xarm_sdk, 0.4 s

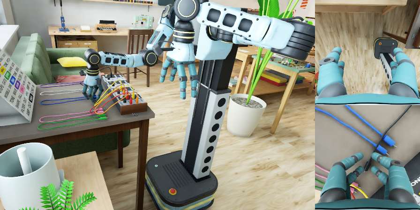R 542 -166 30, 4 -6 -100, -83 -56 0, 17, tips 19 -16 131, 19 17 131, -19 16 131, -19 -17 131. L 368 362 291, 0 0 -100, 0 -100 0, 112, tips 19 66 131, 19 -66 131, -19 -66 131, -19 66 131. Base. Camera 699 867 525, -42 -79 -46, -90 43 8
right.set_servo_cartesian([541.7, -166.0, 30.1, -180.0, -4.4, -56.2])
right.set_gripper_position(128)
right.move_thumb(18.7, -16.4, 131.2)
right.move_index(18.6, 16.6, 131.3)
right.move_middle(-18.6, 16.4, 131.0)
right.move_ring(-18.6, -16.9, 131.1)
left.set_servo_cartesian([368.3, 362.4, 290.7, 179.9, 0.1, 0.0])
left.set_gripper_position(850)
left.move_thumb(18.6, 66.1, 131.0)
left.move_index(18.6, -66.1, 131.0)
left.move_middle(-18.6, -66.1, 131.0)
left.move_ring(-18.6, 66.1, 131.0)
base.move(0.0, 0.0, 0.0)

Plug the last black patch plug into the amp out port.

right.set_servo_cartesian([542.1, -166.3, 31.5, -179.8, -3.4, -56.3])
right.set_gripper_position(129)
right.move_thumb(18.7, -15.9, 131.4)
right.move_index(18.6, 16.7, 131.2)
right.move_middle(-18.6, 16.1, 131.1)
right.move_ring(-18.6, -17.3, 131.2)
left.set_servo_cartesian([368.1, 362.5, 290.7, 179.9, 0.1, 0.0])
base.move(-0.1, -0.1, 0.0)
